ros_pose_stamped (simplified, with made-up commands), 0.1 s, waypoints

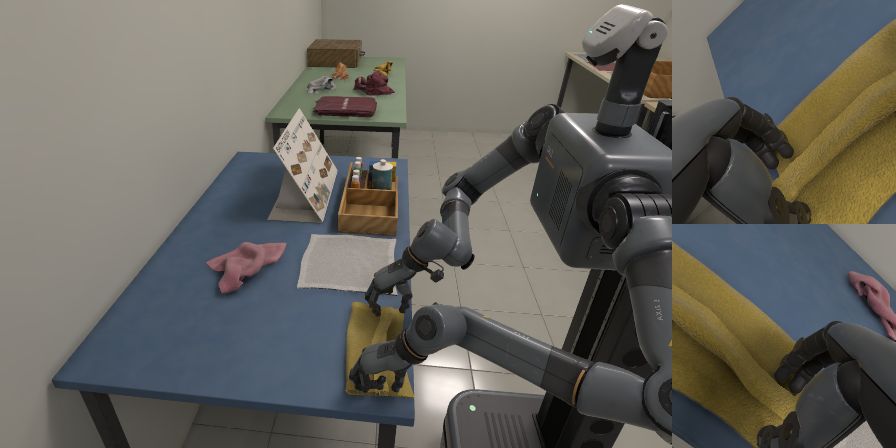R 460 53 29, -6 1 -100, 100 5 -6, 44, tips 17 16 123, 26 77 124, 6 77 125, -13 40 67. L 478 280 26, -5 0 -100, -99 10 5, 44, tips 17 -16 124, 26 -77 124, 6 -77 124, -13 -40 66. Base. Camera 500 901 789, 9 -85 -52, -99 -11 -1
right_pose: {position: {x: 0.4602, y: 0.0526, z: 0.0292}, orientation: {x: -0.690, y: -0.723, z: 0.019, w: 0.026}}
right_gripper: {position: 0.0441}
right_thumb: {thumb_x: 0.0170, thumb_y: 0.0163, thumb_z: 0.1234}
right_index: {index_x: 0.0263, index_y: 0.0769, index_z: 0.1244}
right_middle: {middle_x: 0.0056, middle_y: 0.0769, middle_z: 0.1248}
right_ring: {ring_x: -0.0131, ring_y: 0.0403, ring_z: 0.0668}
left_pose: {position: {x: 0.4783, y: 0.2804, z: 0.0261}, orientation: {x: 0.669, y: -0.743, z: -0.016, w: 0.021}}
left_gripper: {position: 0.0442}
left_thumb: {thumb_x: 0.0171, thumb_y: -0.0163, thumb_z: 0.1235}
left_index: {index_x: 0.0263, index_y: -0.0769, index_z: 0.1244}
left_middle: {middle_x: 0.0056, middle_y: -0.0771, middle_z: 0.1244}
left_ring: {ring_x: -0.0131, ring_y: -0.0401, ring_z: 0.0665}
base: {forward: 0.0000, left: 0.0000, turn_left: 0.000}

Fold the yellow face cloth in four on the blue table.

right_pose: {position: {x: 0.4492, y: 0.0533, z: 0.0284}, orientation: {x: -0.690, y: -0.723, z: 0.018, w: 0.024}}
right_gripper: {position: 0.0448}
right_thumb: {thumb_x: 0.0170, thumb_y: 0.0158, thumb_z: 0.1237}
right_index: {index_x: 0.0266, index_y: 0.0769, index_z: 0.1244}
right_middle: {middle_x: 0.0056, middle_y: 0.0768, middle_z: 0.1248}
right_ring: {ring_x: -0.0133, ring_y: 0.0398, ring_z: 0.0671}
left_pose: {position: {x: 0.4669, y: 0.2822, z: 0.0259}, orientation: {x: 0.669, y: -0.743, z: -0.014, w: 0.018}}
left_gripper: {position: 0.0444}
left_thumb: {thumb_x: 0.0171, thumb_y: -0.0164, thumb_z: 0.1235}
left_index: {index_x: 0.0266, index_y: -0.0773, index_z: 0.1244}
left_middle: {middle_x: 0.0056, middle_y: -0.0780, middle_z: 0.1239}
left_ring: {ring_x: -0.0133, ring_y: -0.0398, ring_z: 0.0668}
base: {forward: -0.0003, left: 0.0000, turn_left: 0.001}
